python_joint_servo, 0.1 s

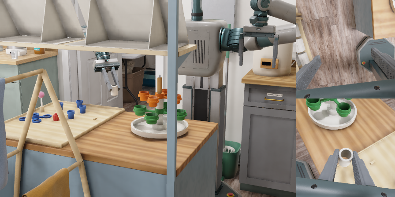R joints 97 87 -104 137 -93 40 -2, 478 -286 141, 44 56 -71, 79 -62 0, 32. L joints 123 72 -93 121 -66 108 -127, 427 400 304, 0 0 -100, 0 -100 0, 128. Torso joints 725. Base. Camera 2226 708 618, -88 -41 -26, -42 91 0
right.servo_j([1.690, 1.521, -1.817, 2.394, -1.632, 0.693, -0.043])
right.gripper.move(0.032)
left.servo_j([2.140, 1.249, -1.631, 2.119, -1.155, 1.880, -2.211])
left.gripper.move(0.128)
torso.move(0.725)
base.move(0.000, 0.000, 0.000)

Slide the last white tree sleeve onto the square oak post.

right.servo_j([1.810, 1.367, -1.818, 2.426, -1.719, 0.745, 0.236])
right.gripper.move(0.000)
left.servo_j([2.144, 1.250, -1.635, 2.118, -1.154, 1.879, -2.212])
